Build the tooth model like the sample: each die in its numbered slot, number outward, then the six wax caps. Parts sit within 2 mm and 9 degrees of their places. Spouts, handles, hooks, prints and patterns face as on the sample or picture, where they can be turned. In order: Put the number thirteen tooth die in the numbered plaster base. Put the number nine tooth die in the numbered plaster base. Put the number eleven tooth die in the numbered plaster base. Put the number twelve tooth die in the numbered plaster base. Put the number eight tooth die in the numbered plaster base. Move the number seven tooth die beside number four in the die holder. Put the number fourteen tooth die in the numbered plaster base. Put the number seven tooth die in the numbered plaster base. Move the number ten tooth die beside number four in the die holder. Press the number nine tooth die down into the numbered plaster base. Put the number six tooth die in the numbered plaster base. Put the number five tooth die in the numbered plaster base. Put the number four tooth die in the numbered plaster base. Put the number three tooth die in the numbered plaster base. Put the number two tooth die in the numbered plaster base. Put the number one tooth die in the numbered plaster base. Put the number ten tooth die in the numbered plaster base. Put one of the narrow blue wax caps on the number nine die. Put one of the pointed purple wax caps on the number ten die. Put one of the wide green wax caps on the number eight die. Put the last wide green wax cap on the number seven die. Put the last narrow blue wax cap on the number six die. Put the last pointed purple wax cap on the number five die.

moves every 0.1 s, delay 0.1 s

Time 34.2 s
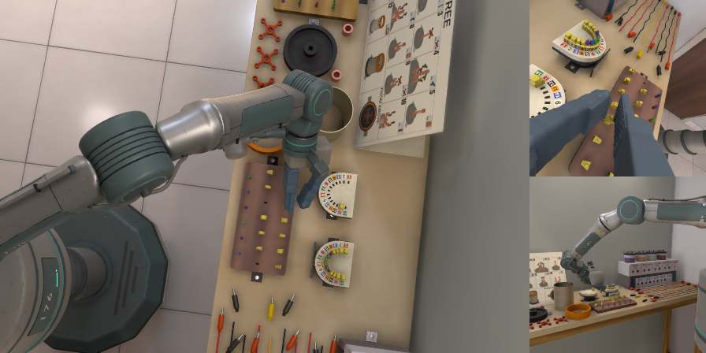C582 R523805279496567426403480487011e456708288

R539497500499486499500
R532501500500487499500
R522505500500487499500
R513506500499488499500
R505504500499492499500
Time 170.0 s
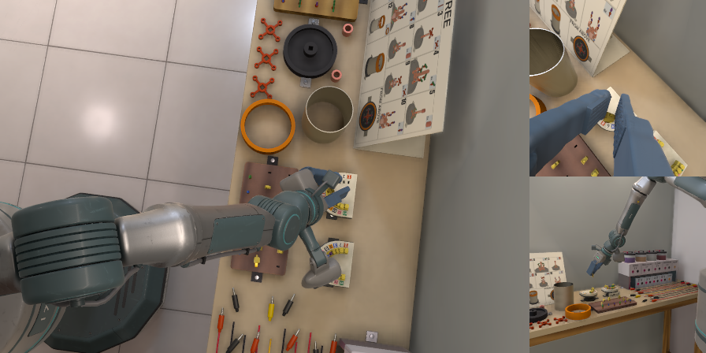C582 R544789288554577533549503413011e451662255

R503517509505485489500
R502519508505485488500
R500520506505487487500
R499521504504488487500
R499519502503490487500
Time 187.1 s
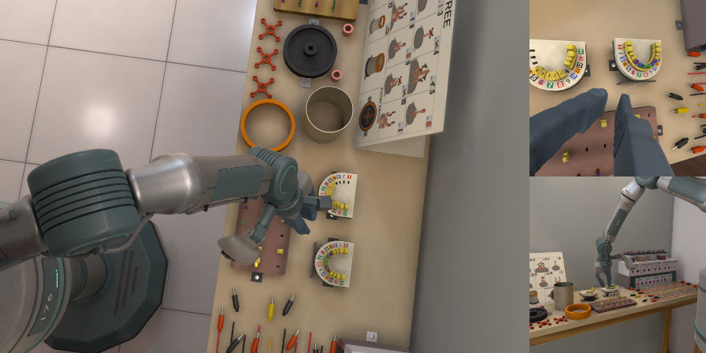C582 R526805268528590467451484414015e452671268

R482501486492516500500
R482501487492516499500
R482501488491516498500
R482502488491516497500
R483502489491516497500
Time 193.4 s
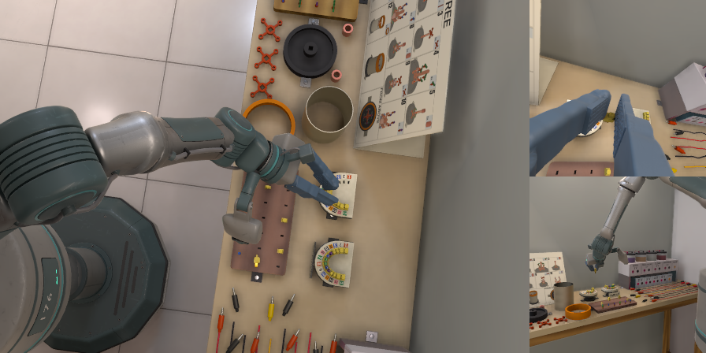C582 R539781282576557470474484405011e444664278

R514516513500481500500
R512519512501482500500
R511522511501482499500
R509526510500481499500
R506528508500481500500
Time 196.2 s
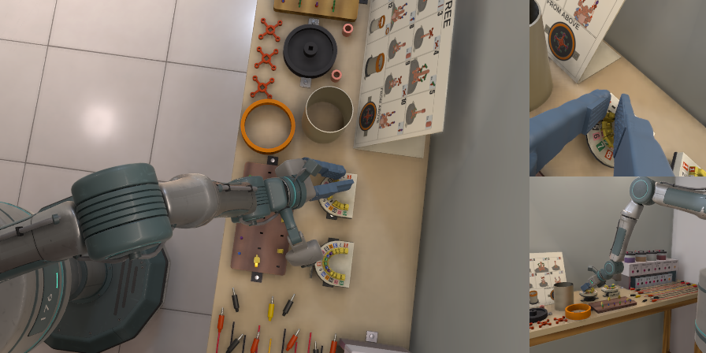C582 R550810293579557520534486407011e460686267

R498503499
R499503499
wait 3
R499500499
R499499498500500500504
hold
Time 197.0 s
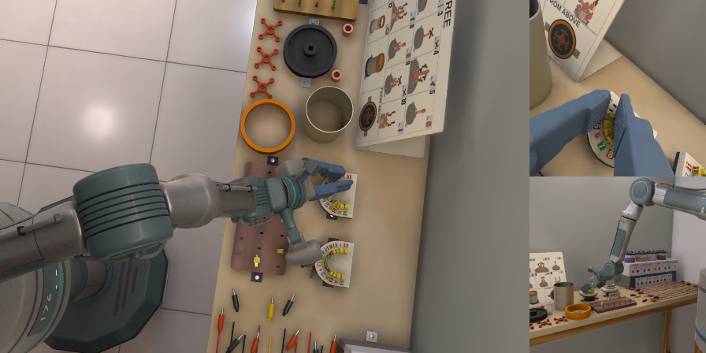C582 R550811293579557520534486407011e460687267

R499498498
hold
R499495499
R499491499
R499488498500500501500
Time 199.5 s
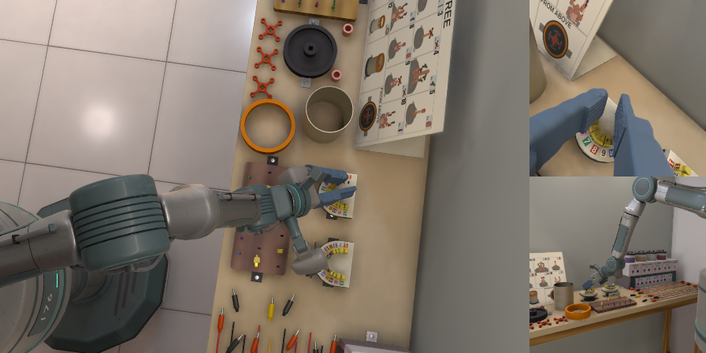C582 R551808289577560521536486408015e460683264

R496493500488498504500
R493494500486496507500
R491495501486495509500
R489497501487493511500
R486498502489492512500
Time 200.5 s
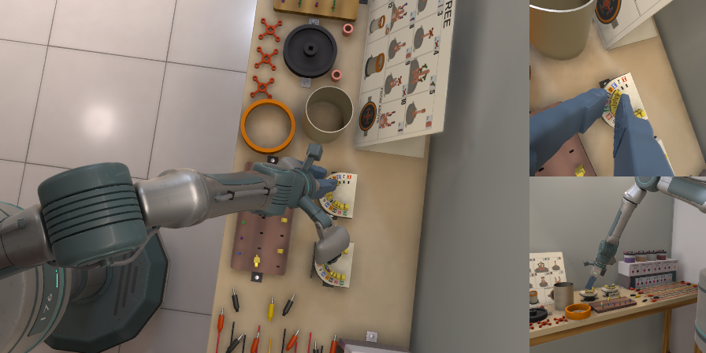C582 R539806292547587515568475431015e454673265

R475502502506485509500
R475503503508485507500
R474504503509485506500
R474504503510485504500
R475504503511485502500
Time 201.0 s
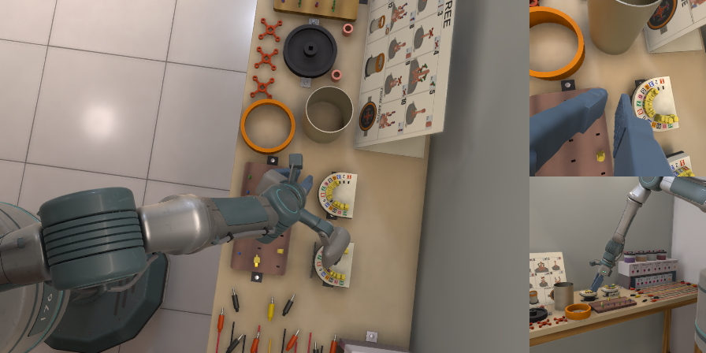C582 R526808294527589536587494450015e455671258

R477504503513486500500
R478504502514487498500
R481504502513487495500
R482505502513488493500
R485506502513490491500
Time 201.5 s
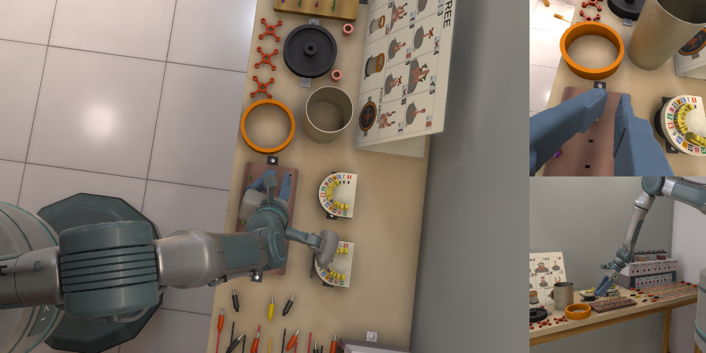C582 R515810295518577561596499473015e459675250

R488506501512491490500
R491506500511492489500
R494506500509493489500
R496504499505496493500
R498500500502498497500
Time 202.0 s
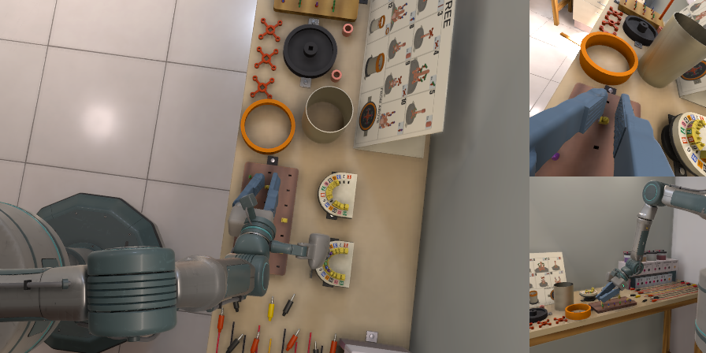C582 R511814296520560578598485486015e464685243

hold
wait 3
R498499500
hold
R498499500
hold
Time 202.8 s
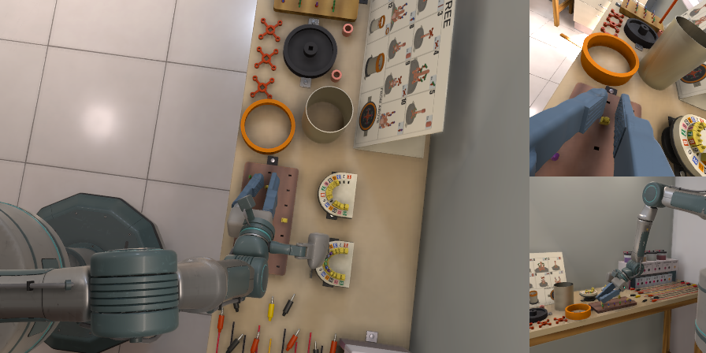C582 R510814296520559578598484487015e464687243

hold
R499503499
R499507499
R499508500
R498506500
R498504500
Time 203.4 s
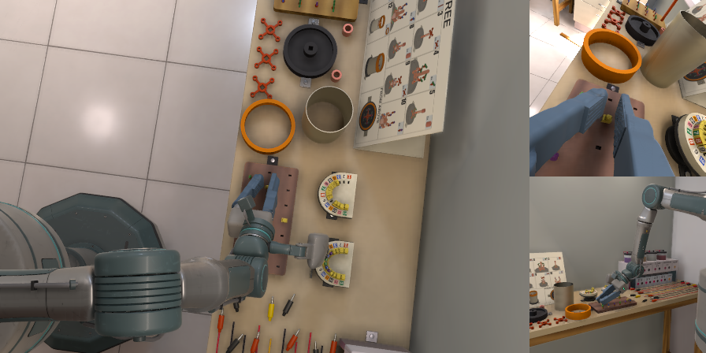C582 R510817296520559578598484487015e465689243

R498502499
hold
R499500499500500500494
R499500500
hold
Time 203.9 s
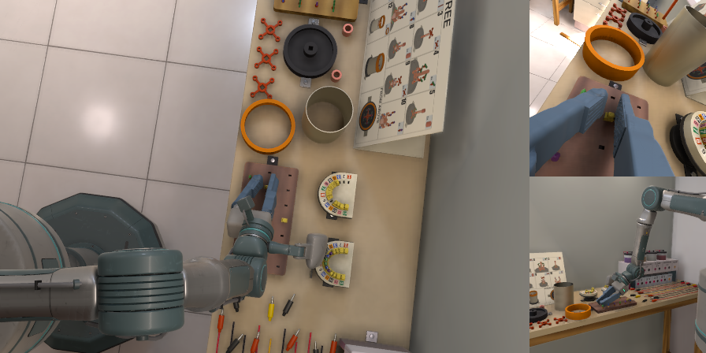C582 R510819296520559578598484487012e466691243

hold
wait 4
R499498500
R499495499
R498491499
R498487499
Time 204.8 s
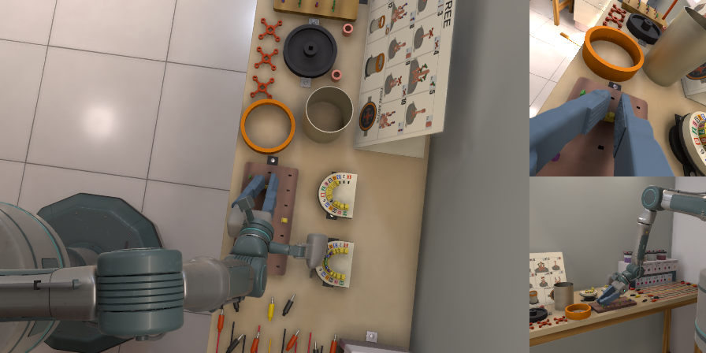C582 R510818296520559578598484487011e465690243

R499484499498502503500
R501481500497504505500
R504475500495507507500
R505471499493510509500
R508469499491511509500
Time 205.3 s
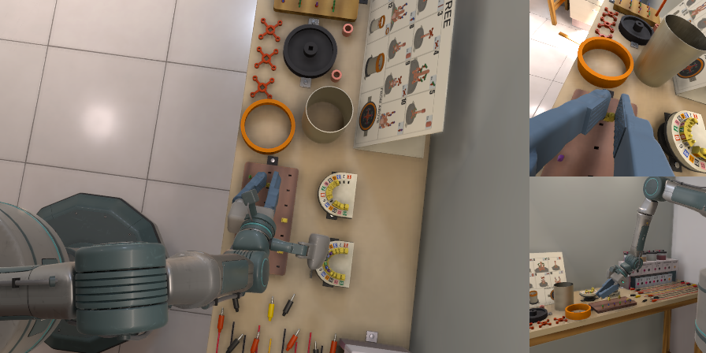C582 R511808296521565573597492479011e462680245

R511470499490512508500
R515473499490513506500
R517476498490513505500
R519479498490514504500
R520481498490515502500
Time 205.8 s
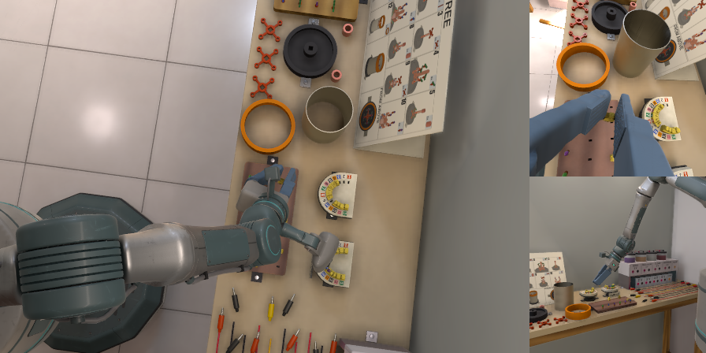C582 R519794295527580554591498458011e452663251

R521484498491516500500
R522487498492516499500
R523491497493516497500
R523494497494517496500
R521497497495517495500
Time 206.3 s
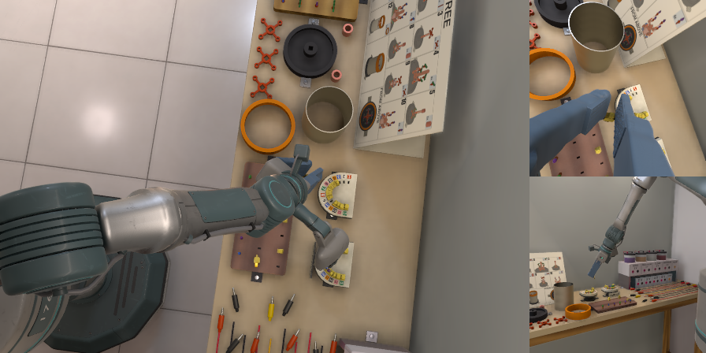C582 R532788295541586531574488434011e447658258

R521499497496516493500
R520503497497516492500
R519506497499516491500
R517510497500515490500
R516512497502514488500
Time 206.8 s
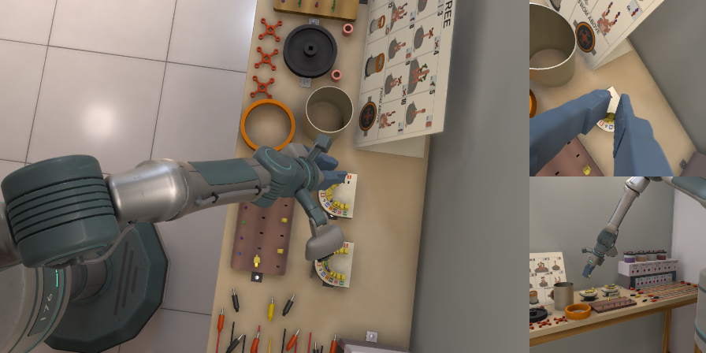C582 R544790294558581511549476416011e448663266

R513515498505512487500
R511518498508511487500
R508521498510509488500
R505523498511507490500
R501521498510505492500
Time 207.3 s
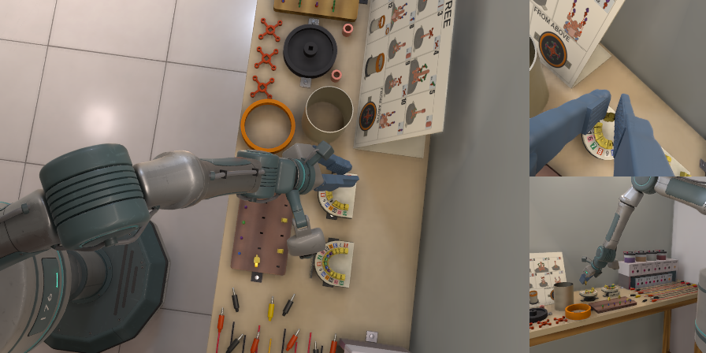C582 R551801293576565506526480406011e454675271

R500516498508504494500
R499508499
hold
hold
hold
hold
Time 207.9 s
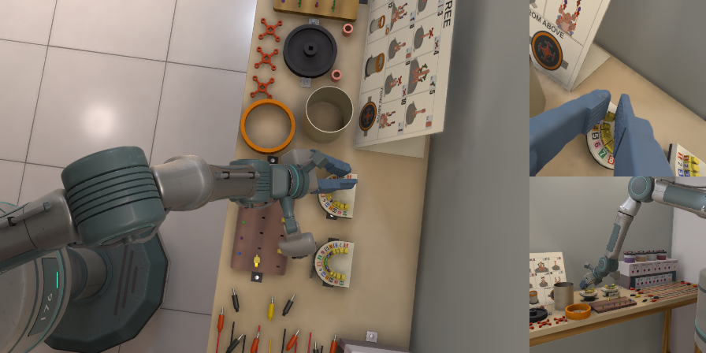C582 R551807293580559508520487403011e457684272

hold
R499498498
hold
R499498498
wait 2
R499502499501502501500
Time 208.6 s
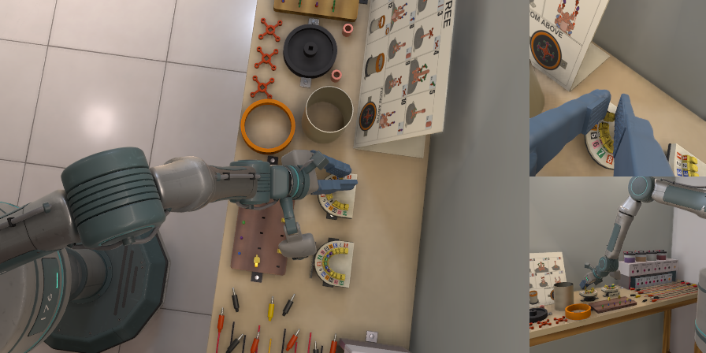C582 R551807293580559508520487403011e457684271

R499505499501503501500
R499505499500502501500
R499502499
R499501499
R498501499
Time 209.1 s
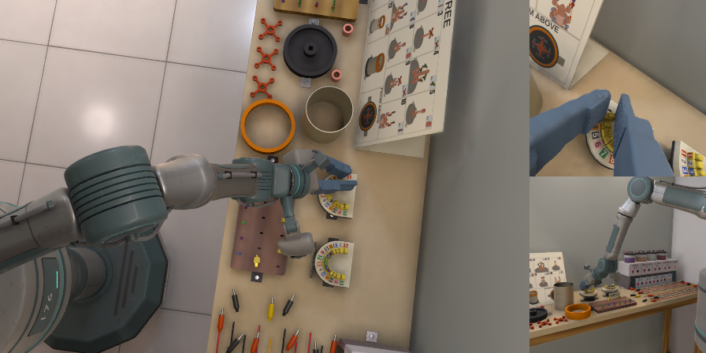C582 R551809293579561506517487402011e458685272

R498502499
R498502499
R499503499
R498504499
hold
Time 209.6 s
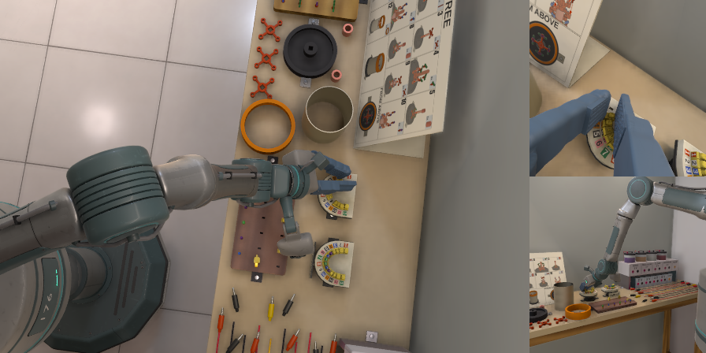C582 R551811293579560506517488402011e458687272

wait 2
R498500499
R498499498500500500504
hold
R499498498
hold
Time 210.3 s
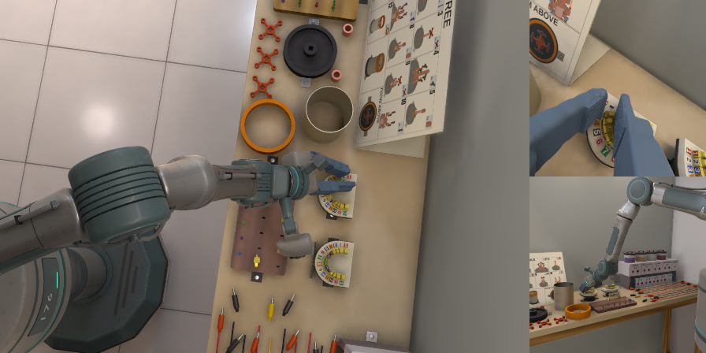C582 R551811292579560506517488402015e458687272

R499495499
R499492498
R499488498
R499487498499499500500
R499489497
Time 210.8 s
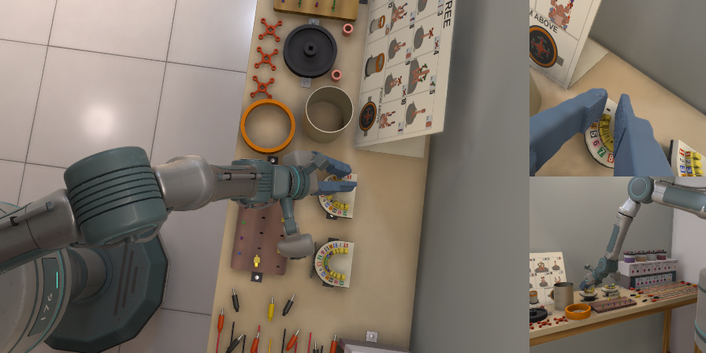C582 R551808292579560506517487402015e458685272

R499492493499498499500
R499496490
R499500491
R499501496
R499503499499500500500
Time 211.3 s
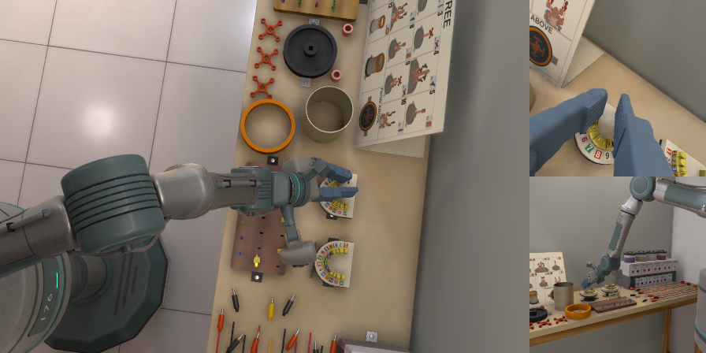C582 R551806289580560507519486403015e458683269

R499504500
R498506500
R498507500
R498507500
R497508500
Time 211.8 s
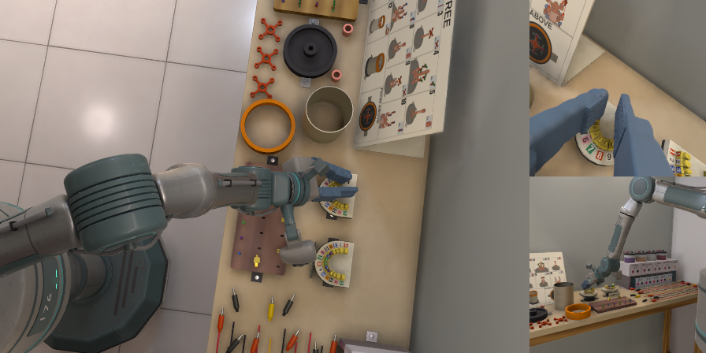C582 R552808289580560507519485403014e458684270

hold
hold
R498504499
R498501498
R498498498
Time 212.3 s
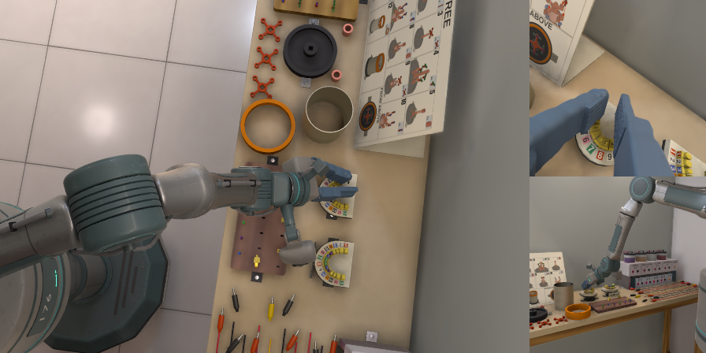C582 R552808289580560507519486403014e458685270

R498496498500501500500
R498494496500506500500
R497492495500512500500
R495492494499516500500
R493494491499518500500
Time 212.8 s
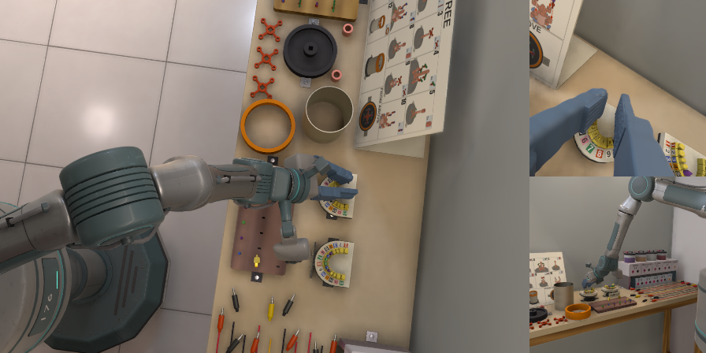C582 R551806288580560498508486401015e457683272

R490495488500519500500
R488496486500519500500
R487496486500519500500
R486497485500519500500
R484497484500519500500
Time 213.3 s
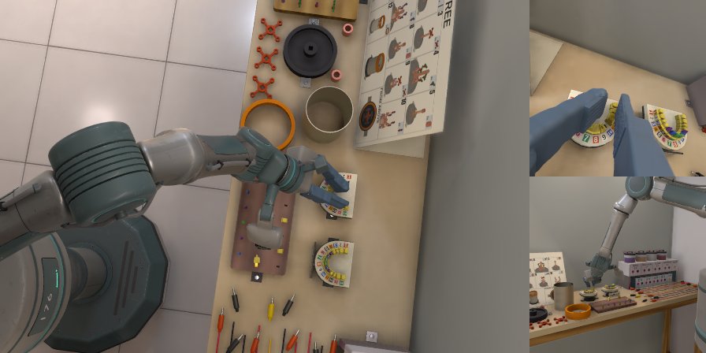C582 R546804281574560470474485405015e454683279

R482498482499519500500
R481499481499518500500
R481500482500518500500
R481499481500519500500
R480500481500519500500
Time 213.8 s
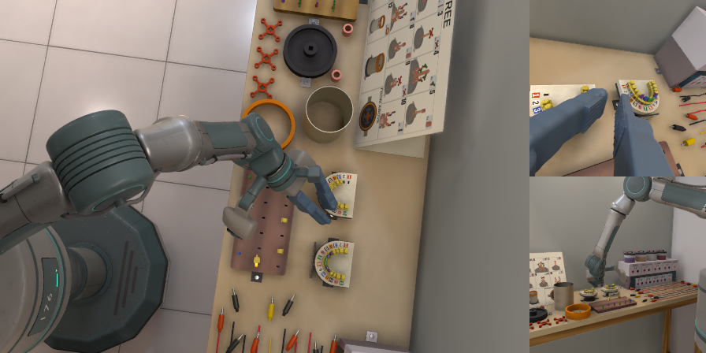C582 R537804272560560447443485419015e453684282

R480501481500519500500
R480502482500519500500
R480503482500518500500
R480503482500518500500
R481504483500519500500
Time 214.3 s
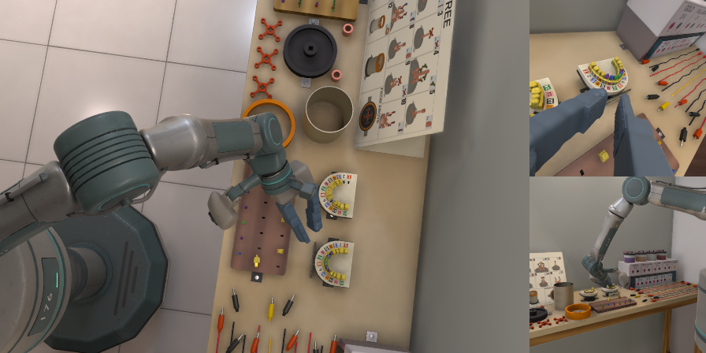C582 R527806263538560429419485444015e454688283

R482505484499519501500
R483505486499518501500
R483505487500518500500
R484506489500518499500
R486507490500519500500
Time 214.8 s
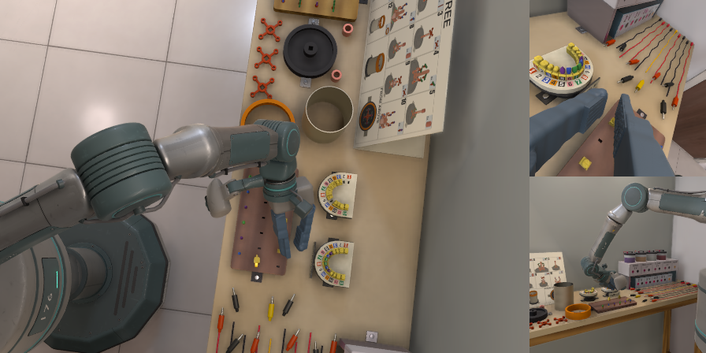C582 R518809255511560420404484475015e457695281

R488508492500519500500
R490508494500518500500
R492508496500516500500
R494506498500514500500
R496503499500509500500
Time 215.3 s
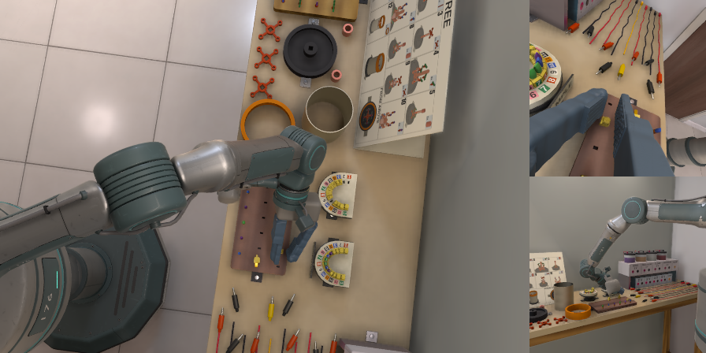C582 R514814252486559421401484505015e461707277

hold
hold
R498503499
R498507498
R499508498
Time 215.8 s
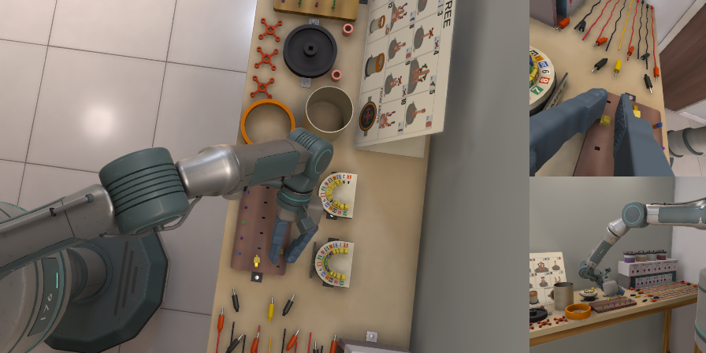C582 R513816252480559422402484513015e462711276

R500506499
R500504499
R499502499
hold
R499500499
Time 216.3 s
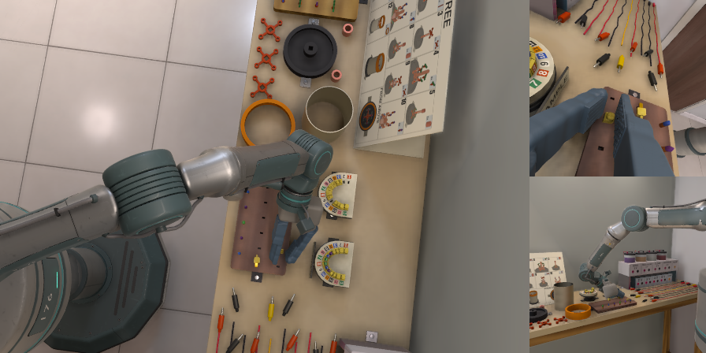C582 R513819252480559422402484513015e462715276

R499499499500500500494
R499499499
hold
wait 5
R499497499
R499494499
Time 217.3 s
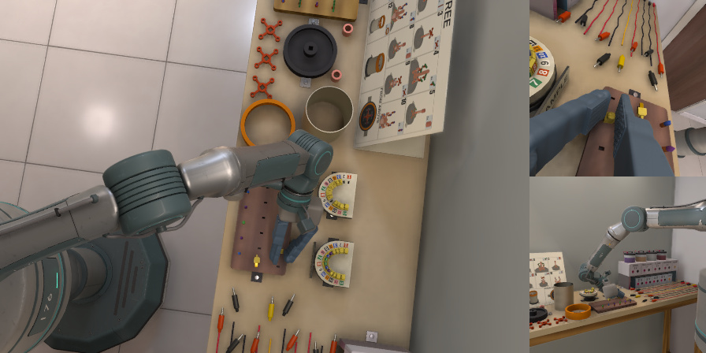C582 R513819252480559422402484513011e462715276

R499491499
R499488499500499499500
R500484499500495499500
R501480500500491500500
R504476502500486500500
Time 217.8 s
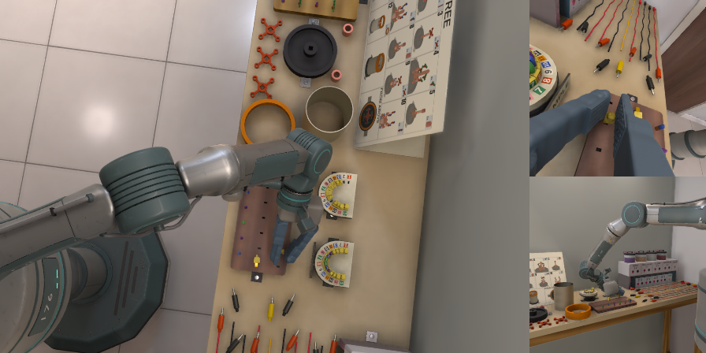C582 R514815252483559421402485510011e462709276

R507473504501483500500
R510472508501482499500
R512474510500482499500
R514478512500482500500
R516480514500482500500
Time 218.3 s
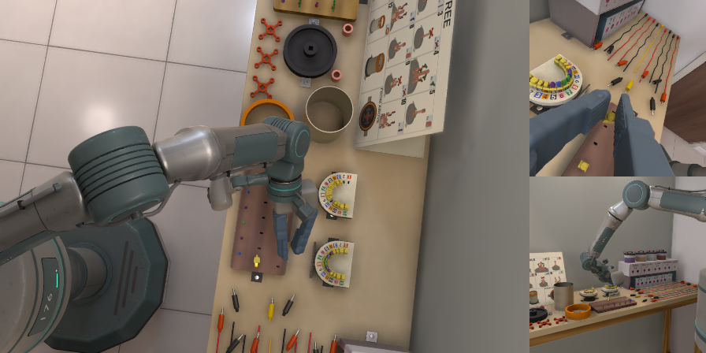C582 R518803255505560420403485483011e456691280

R518482515500482499500
R519484517500482499500
R519487518500482499500
R520489519500482499500
R521491520500482499500
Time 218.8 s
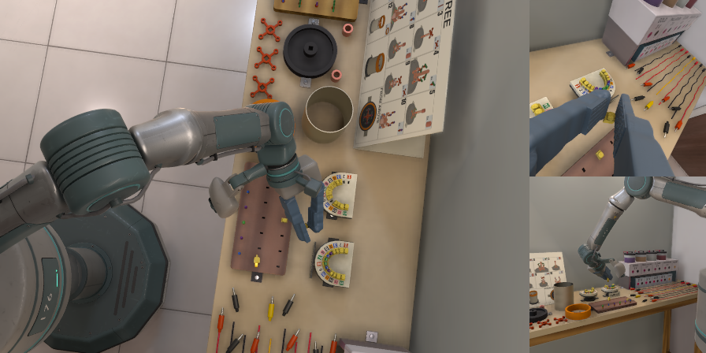C582 R528793265534560428416486448011e452681282

R521494521500482500500
R520497521501482500500
R520499520501481499500
R519501520500481499500
R518503519500482499500
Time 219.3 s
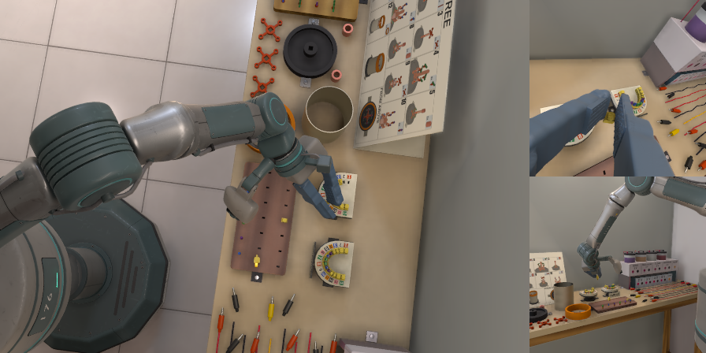C582 R540791276557560444438487423011e450679283

R517506519501482499500
R516509517501481499500
R514511515501481499500
R512513513501481499500
R510516511500482499500
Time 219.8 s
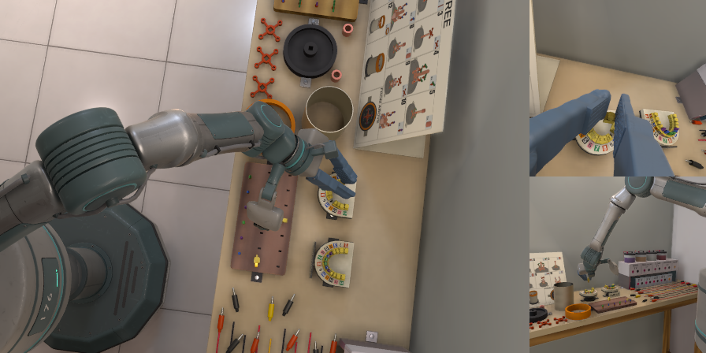C582 R550796287573560467468487406011e452681282

R507518509500482499500
R504518507501484499500
R502515503501487500500
R500508501501492500500
hold
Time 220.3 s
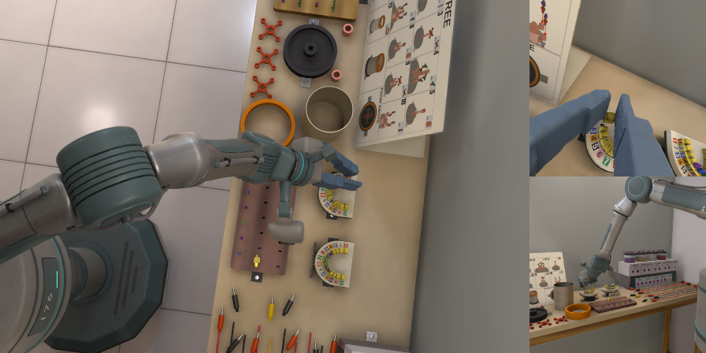C582 R553806292580559491497488401011e456686277

hold
hold
R499502499
R500505499500501501500
R499505499
